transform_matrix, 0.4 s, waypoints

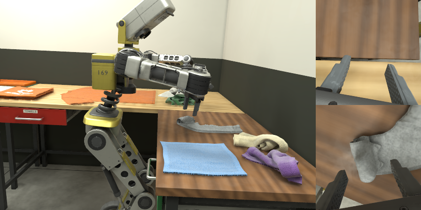R 355 -25 877, -10 17 -98, 49 -85 -19, 68. L 368 291 919, -10 -46 -88, -98 22 0, 55. Base. Camera 134 -1266 1184, 5 97 -22, 100 -4 5
right matrix: 0.864 0.493 -0.100 0.355 0.503 -0.848 0.167 -0.025 -0.002 -0.195 -0.981 0.877; gripper: 0.068
left matrix: -0.197 -0.975 -0.101 0.368 -0.861 0.222 -0.458 0.291 0.469 -0.004 -0.883 0.919; gripper: 0.055
base: 0.000 0.000 0.000

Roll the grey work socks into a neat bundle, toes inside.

right matrix: 0.864 0.502 0.033 0.345 0.504 -0.862 -0.059 -0.006 -0.001 0.068 -0.998 0.843
left matrix: -0.197 -0.975 -0.100 0.368 -0.861 0.221 -0.458 0.291 0.469 -0.004 -0.883 0.919
